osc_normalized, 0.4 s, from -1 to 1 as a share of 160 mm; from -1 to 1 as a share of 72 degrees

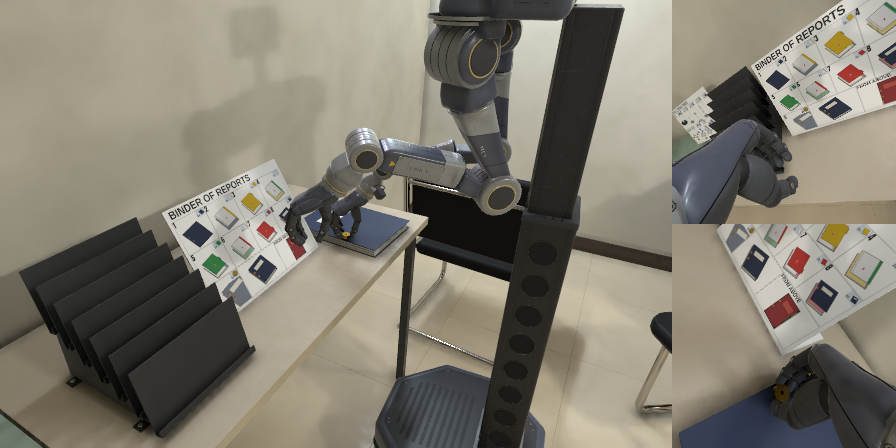R 427 -67 42, -1 0 -100, 87 49 -1, 17, tips 14 30 125, 21 63 125, 3 62 125, -13 57 121, -27 60 109. L 343 301 241, 0 0 -100, -97 -26 0, 20, tips 15 -29 124, 21 -64 126, 4 -64 125, -12 -65 122, -28 -67 109. Base. Camera -96 1077 739, 39 -80 -47, -90 -44 -1

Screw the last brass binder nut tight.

[0.000, 0.000, 0.000, 0.000, 0.000, 0.000, 0.43, -0.009, -0.077, 0.014, -0.001, 0.050, 0.006, -0.001, 0.049, 0.005, 0.000, 0.034, 0.000, 0.000, 0.034, 0.000, 0.000, 0.000, 0.000, 0.000, 0.000, 0.000, 0.60, 0.000, 0.000, 0.000, 0.000, 0.000, 0.000, 0.000, 0.000, 0.000, 0.000, 0.000, 0.000, 0.000, 0.000, 0.000, 0.000, 0.000, 0.000]
